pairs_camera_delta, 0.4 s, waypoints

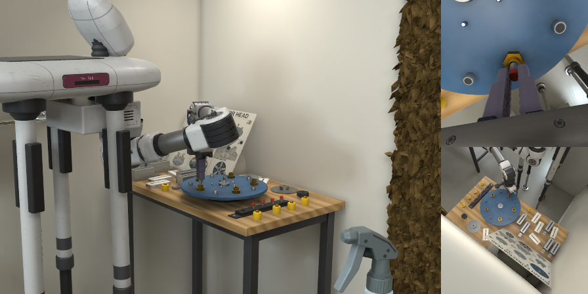R -69 98 2039, -1 98 19, 37 18 -91, 11. Base. Camera 595, 1 -98 -20

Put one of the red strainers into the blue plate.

position x=+0 y=+10 z=+2 grip=-10 | base forward=+0 left=+0 turn_left=+0.0
